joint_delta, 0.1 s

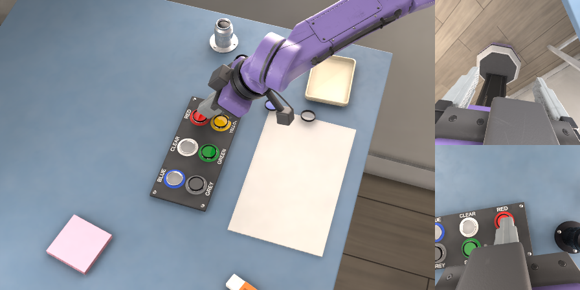R joints 139 58 28 80 -74 -65 75, 619 -552 28, 43 -36 -83, -63 -77 1, 0. L joints 132 11 82 87 93 114 -144, 405 -40 172, 0 0 -100, 0 -100 0, 94. Torso joints 598. Camera 874 168 1077, -19 -51 -84, -93 37 -1

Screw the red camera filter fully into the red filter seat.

R476478507482511511501501 L498498498496500500497500
